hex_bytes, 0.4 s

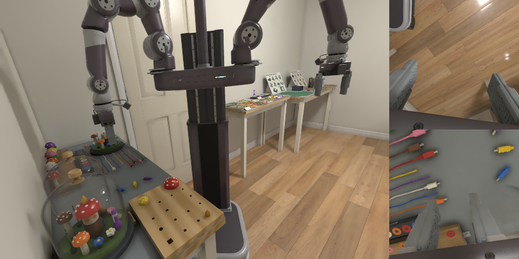R -366 245 673, -1 100 1, 51 1 -86, 40. L 581 142 770, 0 100 0, 100 0 -8, 94. Base. Camera 1199, -3 32 95, 100 8 0

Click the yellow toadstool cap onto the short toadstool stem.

89BCE180480280868591C7FC804802800800800000800800800
